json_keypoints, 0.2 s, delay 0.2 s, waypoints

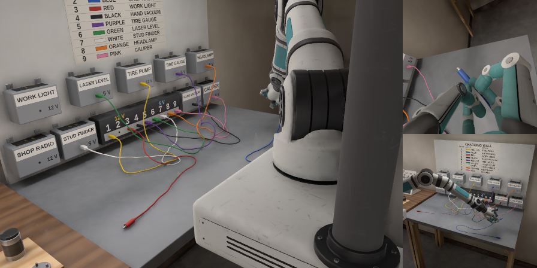R 500 -738 119, 36 -68 -65, -32 56 -76, 14, tips 0 28 99, 25 -8 108, 7 -1 139, -9 2 141, -25 -8 109. Base. Camera -131 528 526, 60 -71 -36, -78 -63 -5
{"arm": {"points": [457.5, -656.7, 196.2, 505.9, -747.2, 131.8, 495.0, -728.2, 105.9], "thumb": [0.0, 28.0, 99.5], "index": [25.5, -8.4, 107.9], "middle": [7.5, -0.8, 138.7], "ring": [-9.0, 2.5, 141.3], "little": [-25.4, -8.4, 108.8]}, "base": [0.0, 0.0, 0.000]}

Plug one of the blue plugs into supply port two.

{"arm": {"points": [460.1, -649.9, 197.4, 511.9, -734.0, 128.6, 505.0, -723.1, 113.0], "thumb": [0.0, 27.8, 100.1], "index": [25.0, -8.0, 108.3], "middle": [-2.3, -1.4, 134.4], "ring": [0.3, 1.0, 137.6], "little": [-25.5, -8.0, 109.5]}, "base": [0.1, -0.4, 0.000]}
